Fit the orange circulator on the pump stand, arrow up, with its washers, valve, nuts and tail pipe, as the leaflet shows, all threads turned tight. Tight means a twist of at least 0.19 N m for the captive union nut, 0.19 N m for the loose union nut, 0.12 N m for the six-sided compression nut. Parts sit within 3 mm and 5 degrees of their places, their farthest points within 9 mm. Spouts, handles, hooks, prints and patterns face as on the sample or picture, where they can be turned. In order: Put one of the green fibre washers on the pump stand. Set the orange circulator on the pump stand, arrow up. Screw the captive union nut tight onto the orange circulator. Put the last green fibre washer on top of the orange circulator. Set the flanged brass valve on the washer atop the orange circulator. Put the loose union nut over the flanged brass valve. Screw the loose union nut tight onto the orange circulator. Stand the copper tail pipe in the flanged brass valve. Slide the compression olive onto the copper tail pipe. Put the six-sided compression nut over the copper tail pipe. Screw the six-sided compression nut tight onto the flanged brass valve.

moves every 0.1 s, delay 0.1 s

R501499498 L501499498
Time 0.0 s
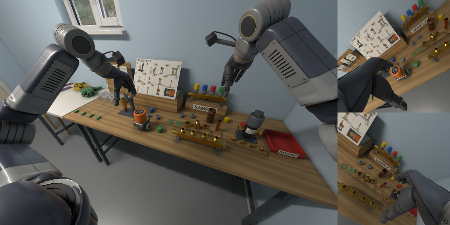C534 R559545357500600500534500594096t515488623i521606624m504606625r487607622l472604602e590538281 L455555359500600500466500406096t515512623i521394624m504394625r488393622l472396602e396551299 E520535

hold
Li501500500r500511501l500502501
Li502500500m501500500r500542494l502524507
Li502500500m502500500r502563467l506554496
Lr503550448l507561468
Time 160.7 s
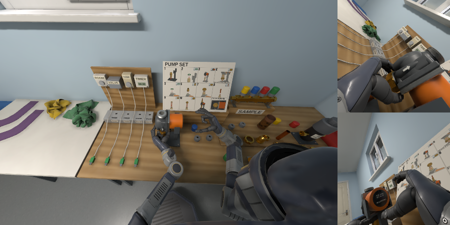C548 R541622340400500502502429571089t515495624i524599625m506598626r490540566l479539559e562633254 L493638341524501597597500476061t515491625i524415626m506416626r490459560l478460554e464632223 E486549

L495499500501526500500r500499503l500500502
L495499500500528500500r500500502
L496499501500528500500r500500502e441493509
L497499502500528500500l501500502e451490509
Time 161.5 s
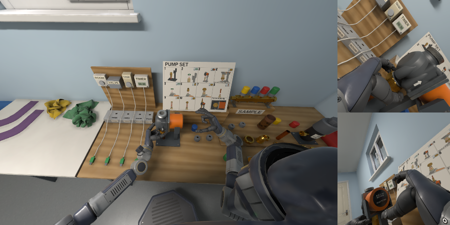C548 R541622340400500502502429571089t515495624i524599625m506598626r490540566l479539559e562633254 L492638341585500552552500415060t515490625i524415626m506416626r490460566l479460559e414626235 E486549

L498499504500528500500l500501500e461440571
L498499504500528499500e480436573
L499498504499528499500e500441568
L500498504499528499500e516454557
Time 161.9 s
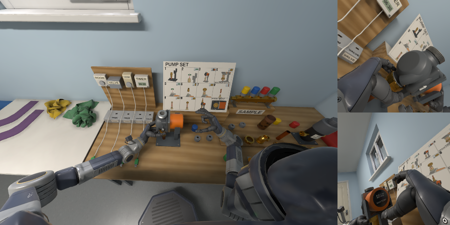C548 R541622340400500502502429571089t515495624i524599625m506598626r490540566l479539559e563633253 L493639341600500507507501400060t515490625i524415626m506416626r490460566l479461559e399595271 E486549

L500497504500526499500e524473541
L500498503500521500500e524490526
L500499501499515500500
L500499499500508500500
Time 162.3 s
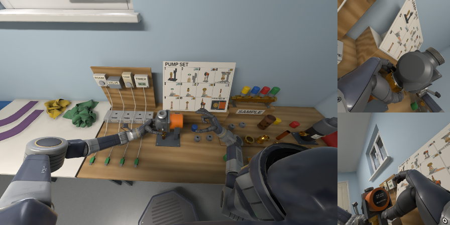C548 R541622340400500502502429571089t515495624i524599625m506598626r490540566l479539559e562633253 L493638341597500474474500403060t515490625i524415626m506416626r490460566l479461559e406588283 E486549

L500500499500502500500
L499500499
hold
hold
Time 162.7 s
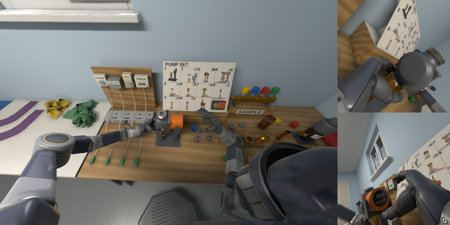C548 R541623340400500502502429571089t515495624i524599625m506598626r490540566l479539559e562633253 L493638341594500467467500406060t515490625i524415626m506416626r490460566l479461559e409588285 E486549

Lt500499500m500502500e499505497
Lt500496500i500504500m500506500
L500499499501499500500e497507495
L500499498501496500500t500496500i500504500m500501500e493508491
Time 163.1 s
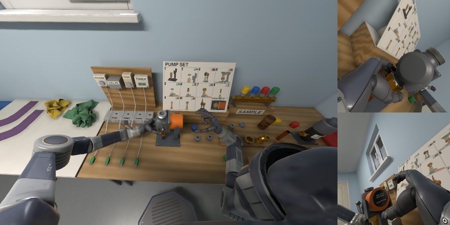C548 R541623340400500502502429571089t515495624i524599625m506598626r490540566l479539559e563633253 L493639341595500467467500405057t515489625i524416626m506418626r490460566l479461559e408589284 E486549

L499499497500490500500t500501500i500505500m500500499
L499499496500485500500t500500499i499500500m500502499
L499500495500478500500t501490499i499504499m500507498r500500499l500499499
L499500493500472500500t501480497i499509498m500511497r500500497l501500498
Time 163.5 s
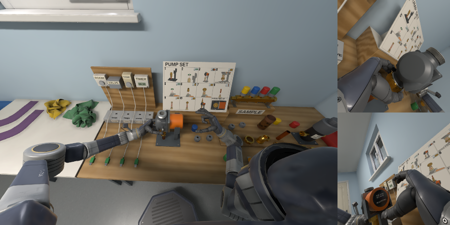C548 R541622340400500502502429571089t515495624i524599625m506598626r490540566l479539559e562633253 L493638341598500481481500402055t515489624i524419626m506419625r490460566l479461559e402593277 E486549

L499500493500470500500t502474496i499513498m500514497l501500497
L500499493501471500500t501476496i499514498r500500497l501499497e520561426
L500499494501472500500m500514497r500500497l501500497e541559426
L500499494500473500500r500500497l500500498e559551429
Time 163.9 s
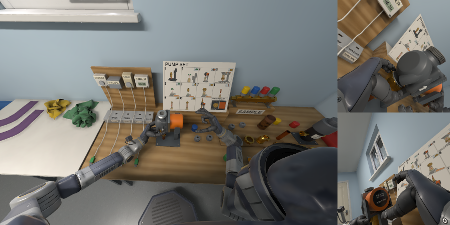C548 R541622340400500502502429571089t515495624i524599625m506598626r490540566l479539559e563633253 L493639341597500524524500403050t516485624i524419625m506421625r490460563l479461556e402615249 E486549

L500499494500474500500r500500497l500500498e568538440
L501498495501476499500r500500497l500500498e560522460
L502496496502477499500e540510482
L502496496502474500500r500499498l500499498e528506498
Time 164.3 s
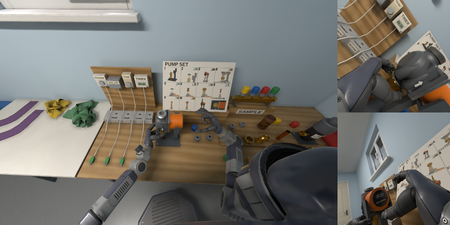C548 R541622340400500502502429571089t515495624i524599625m506598626r490540566l479539559e562633253 L492639341581500559559499419050t516485624i524419625m505421625r490460559l479460554e428631224 E486549

L503498496500471501500e532506505
L503498496500470501500
L504499495500470501500m501512497r499499499l500499499e566501497
L504499496501474500500
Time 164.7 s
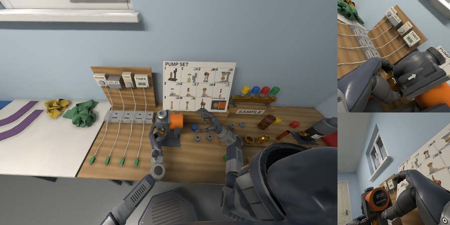C548 R541622340400500502502429571089t515495624i524599625m506598626r490540566l479539559e563633253 L493638341545500589589500455050t515486624i524421625m505422625r490459557l479459552e452634224 E486549

L503499496501480500500
L502498497501489501500r500498499
hold
hold
